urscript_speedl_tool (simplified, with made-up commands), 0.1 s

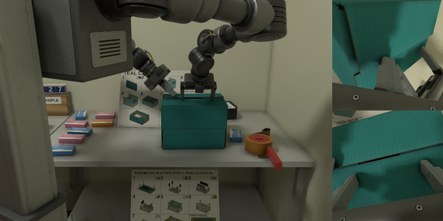R 125 309 1176, 1 82 58, 100 0 -1, 110. L 27 301 1218, 70 69 -18, 67 -72 -18, 0. Base. Camera 517, 0 30 96, 100 1 0

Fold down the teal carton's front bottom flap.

right: speedl(in_tool([-0.001, 0.014, -0.036, -0.02, -0.03, 0.05]), a=5)
right: rq_move(94)
left: speedl(in_tool([-0.002, -0.045, 0.041, 0.00, 0.00, 0.00]), a=5)
left: rq_move(255)
set_base([0.000, 0.000, 0.00])
